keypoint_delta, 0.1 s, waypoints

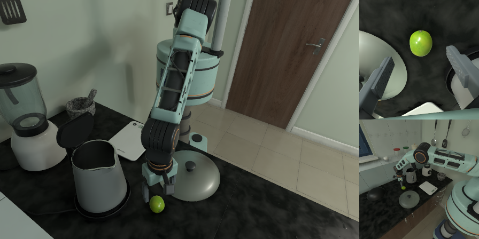R -17 558 370, 0 100 0, -84 0 -54, 77. Camera 662, 5 60 80, 100 -8 0

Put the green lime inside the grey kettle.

R504515501499500500499499500
